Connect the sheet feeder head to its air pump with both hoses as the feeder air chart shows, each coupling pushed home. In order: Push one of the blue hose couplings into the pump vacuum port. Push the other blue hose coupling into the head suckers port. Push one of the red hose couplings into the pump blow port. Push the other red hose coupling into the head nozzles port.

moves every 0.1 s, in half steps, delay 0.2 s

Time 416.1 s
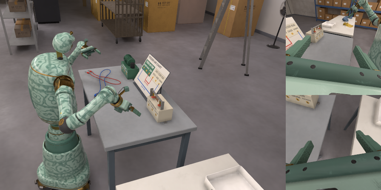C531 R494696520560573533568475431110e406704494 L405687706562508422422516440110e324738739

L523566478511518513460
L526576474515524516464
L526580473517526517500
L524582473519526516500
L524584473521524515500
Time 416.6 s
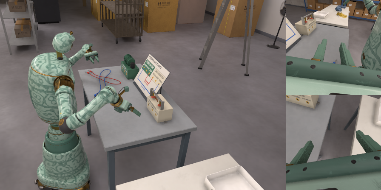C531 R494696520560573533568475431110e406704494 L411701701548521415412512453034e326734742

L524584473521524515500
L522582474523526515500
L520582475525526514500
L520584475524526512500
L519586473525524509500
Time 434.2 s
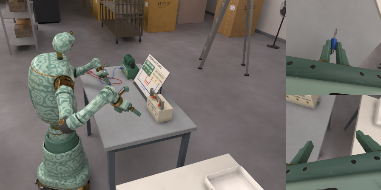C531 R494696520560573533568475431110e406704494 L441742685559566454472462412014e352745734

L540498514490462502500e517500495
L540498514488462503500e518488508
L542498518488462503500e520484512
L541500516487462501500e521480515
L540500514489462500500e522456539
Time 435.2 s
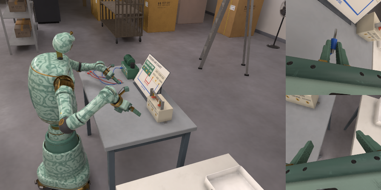C531 R494696520560573533568475431110e406704494 L462741693577561485528445422014e363732741

hold
hold
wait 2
B500497500
B499492500
B499486500
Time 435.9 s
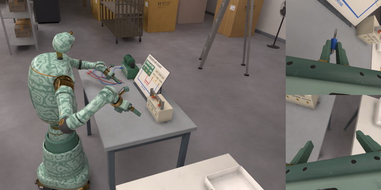C531 R494696520560573533568475431110e406704494 L462741693578561485530444423014e364727744

B498481500
B498475500
B497470500
B496465500
B496460500
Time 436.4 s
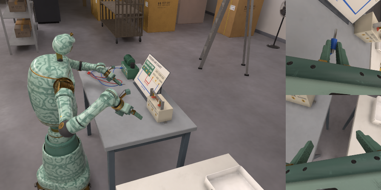C531 R497696511560573533568475431110e408704487 L464741684578561485529444423014e366727737

B496456500
B495453500
B495450500
B495448500
B495446500
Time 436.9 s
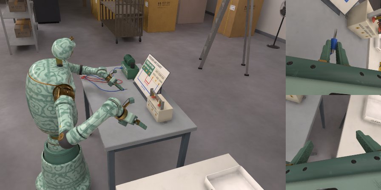C531 R502696490560573533568475431110e414704466 L470741663578561485530444423014e372727716

B494445500
B494444500
B494445500
B495446500
B495447500
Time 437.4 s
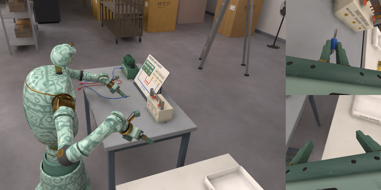C531 R510696462560573533568475431110e421704439 L478741635578561485529444423014e379727689

B495449500
B495453500
B495456499
B496460500
B497464500
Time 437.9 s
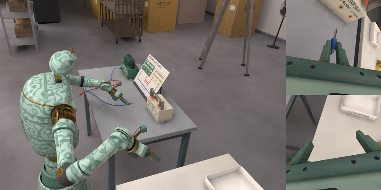C531 R517696434560573533568475431110e429704409 L485741607578561485529444423014e387727658

B497469500
B497474500
B498479500
B499485500
B499491500
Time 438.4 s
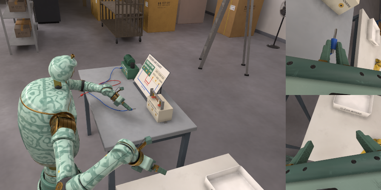C531 R521696420560573533568475431110e433704396 L489741593578561485529444423014e391727645

hold
hold
hold
hold
hold
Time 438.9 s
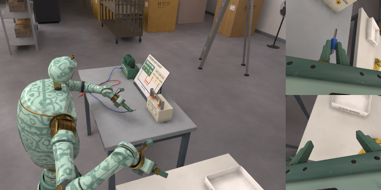C531 R522696417560573533568475431110e434704391 L490741590578561485529444423014e392727641

hold
L518486508
L541474516
L563462522
L574458529
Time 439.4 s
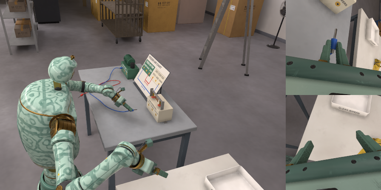C531 R522696417560573533568475431110e434704392 L494739592578561485529444423014e395726641

L582458534
L584468533
L573506527
L556546521
L526574511
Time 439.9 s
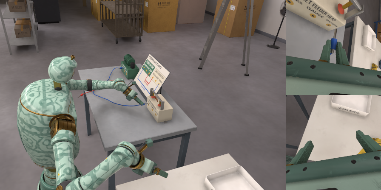C531 R522696417560573533568475431110e434704392 L512731599577561484529443423014e407721637

L503580501
L497570499
L504550500
L505526502
L501510502
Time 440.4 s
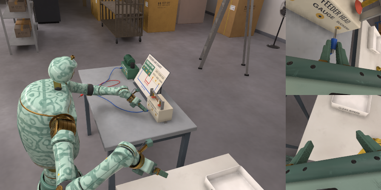C531 R522696417560573533568475431110e434704392 L518748601578561485529443423014e408728632

hold
hold
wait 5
L504500500
L506502500
L506502500
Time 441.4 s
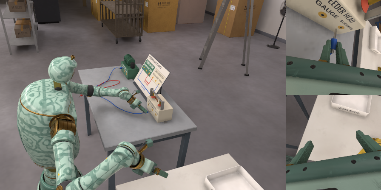C531 R522696417560573533568475431110e434704392 L519750601578561485529443423014e408729631

hold
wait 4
L499498498
hold
hold
hold
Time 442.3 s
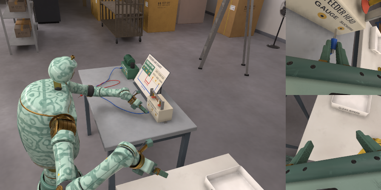C531 R522696417560573533568475431110e434704392 L520751601578561485529443423014e409729630

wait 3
L504504490
L510510477500498500500
L517512472
L520512475
L522508485
L520504492
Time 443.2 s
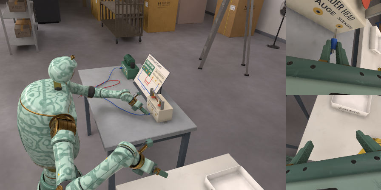C531 R522696417560573533568475431110e434704392 L522752597578561485530443423014e411731627

L520500501
L519500505
L519500510
L521498509
L521498509
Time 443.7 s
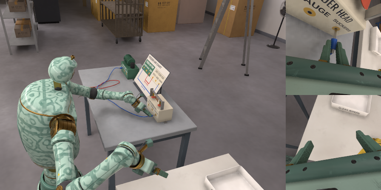C531 R522696417560573533568475431110e434704392 L527754596578561485530443423014e416730624

L522498511
L523498510
L522498511
L526498511
L529500512
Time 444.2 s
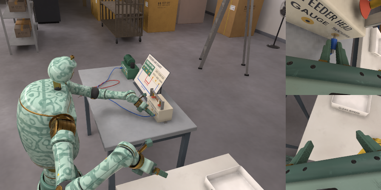C531 R521696417560573533568475431110e434704392 L531754597577562484530443423014e419728621

L523500510
L519500510
L521500509
L519500510503496497500
L510500504
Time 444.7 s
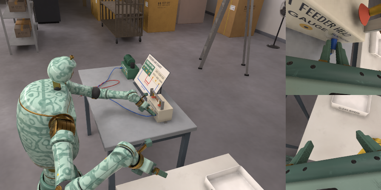C531 R521696417560573533568475431110e434704392 L534754598576562484530443424014e421727620

L501500502
L498500501
hold
hold
hold
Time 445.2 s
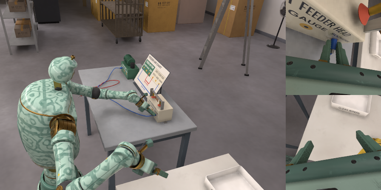C531 R522696417560573533568475431110e434704392 L534754598577562486531444423014e421728621

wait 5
L498500501500500500518
hold
hold
hold
hold
L498500501
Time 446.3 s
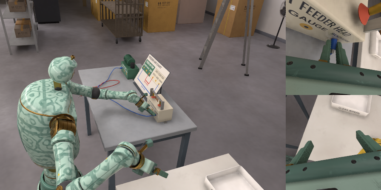C531 R522696417560573533568475431110e434704392 L534754598578561486530444423014e420728620

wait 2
L488488503
L469470508
L455460511501508502500
L451458507503522503500
L453462495507532502500
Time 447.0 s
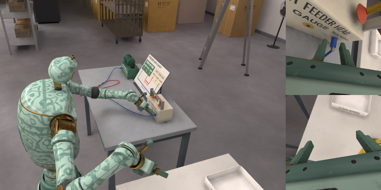C531 R522696417560573533568475431110e434704392 L531751599578561486531444423032e418728623

L454468486509538501500
L454472477508540503500
L454476471508540503500
L456480466509540501500
L459482462508540499500
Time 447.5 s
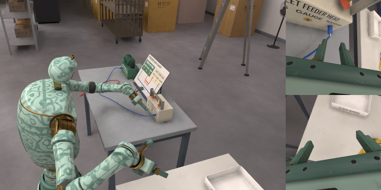C531 R522696417560573533568475431110e434704392 L519743597571564470510449414032e412722633

L462486457507540502500
L463490455507540502500
L464492454508538499500
L466496453508536499500
L470498456506532500500
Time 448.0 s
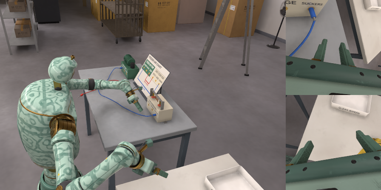C531 R522696417560573533568475431110e434704392 L508739587557567453479456412032e410718637

L477498464504526499500
L486500475504518499500
L493500488
hold
hold
